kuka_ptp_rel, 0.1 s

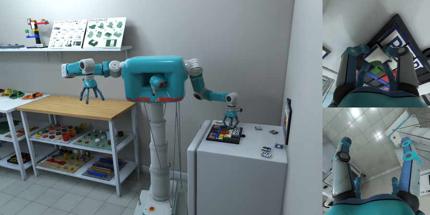R joints 49 84 -30 128 101 -102 -33, 335 -349 334, 0 0 -100, 0 100 0, 126, tips 0 -73 123, 72 0 123, 0 72 123, -72 0 123. L joints -44 8 48 121 -142 96 31, -4 542 27, 1 0 -100, 24 97 0, 44, tips 0 28 123, 28 0 123, 0 -29 123, -29 0 123. Torso joints 593. Base. Camera 1764 307 756, -94 -15 -31, -14 99 -4

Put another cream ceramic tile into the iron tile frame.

L: GRIP(50.4)
L: SET_thumb({thumb_x 0.0, thumb_y 1.7, thumb_z 0.0})
L: SET_index({index_x 1.9, index_y 0.0, index_z 0.1})
L: SET_middle({middle_x 0.0, middle_y -1.8, middle_z 0.1})
L: SET_ring({ring_x -1.6, ring_y 0.0, ring_z 0.0})
